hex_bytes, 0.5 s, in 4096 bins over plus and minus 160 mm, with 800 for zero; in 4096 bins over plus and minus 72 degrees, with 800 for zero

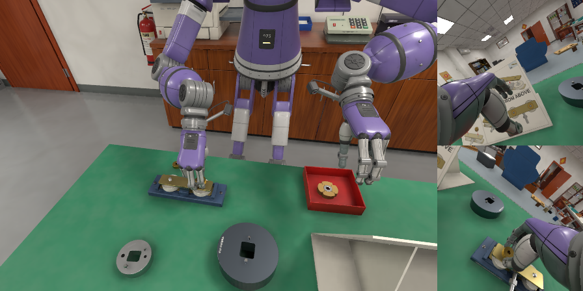R -71 471 416, 0 100 0, -17 0 -99, 19, tips 14 28 124, 24 62 126, 6 62 125, -10 42 57. L 259 362 333, -7 91 -41, -2 41 91, 66, tips 15 -6 124, 24 -87 126, 6 -87 125, -10 -40 66. Base. Camera 534, -3 65 76, 100 5 0

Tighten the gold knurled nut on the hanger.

7FA8047F47FD801EB0F488008008008008008008008008007FF8157EE8008008008008008004F9800800800800800800800800800800800800800800800
